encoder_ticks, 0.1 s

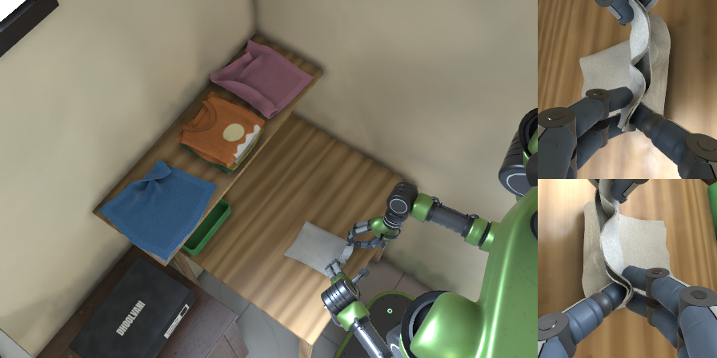R joints -6 -25 113 24 -89 -15, 362 -78 883, 55 53 -64, 76 0 65, 0, tips 0 -7 145, 12 5 147, -12 4 147. L joints -22 -24 112 24 -83 -1, 358 21 882, 55 -53 -65, -76 0 -65, 0, tips 0 7 146, 12 -4 147, -12 -4 146. Torso joints 737. Base. Camera 187 497 2493, 29 -34 -90, -81 -58 -4
1974,1761,3332,2325,1034,1872,0,0,-7,145,12,5,147,-12,4,147,1803,1776,3322,2318,1102,2036,0,0,7,146,12,-4,147,-12,-4,146,737,0,0,2048

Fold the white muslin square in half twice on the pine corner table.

1981,1815,3334,2332,948,1904,0,0,25,124,12,-21,132,-12,-21,132,1839,1823,3324,2334,1015,2036,0,0,-25,125,12,22,131,-12,19,132,737,0,0,2048
